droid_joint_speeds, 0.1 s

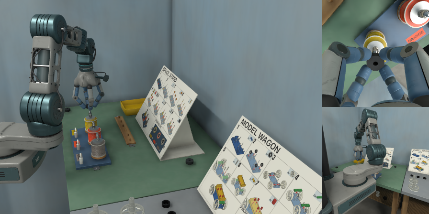R joints 9 -84 15 107 0 59 -124, 315 328 947, 0 0 -100, -94 -33 0, 27, tips 0 -22 156, 23 0 157, 0 23 157, -23 0 157. Torso joints 571. Base. Camera 579 -1131 1544, 3 92 -39, 100 -4 0

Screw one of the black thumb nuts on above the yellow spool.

[0.01, -0.01, 0.03, 0.04, 0.00, -0.07, 0.00, 0.93, 0.000, 0.000, 0.000, 0.000, 0.000, 0.000, 0.000, 0.000, 0.000, 0.000, 0.000, 0.000, 0.000, 0.000, 0.000, 0.00]
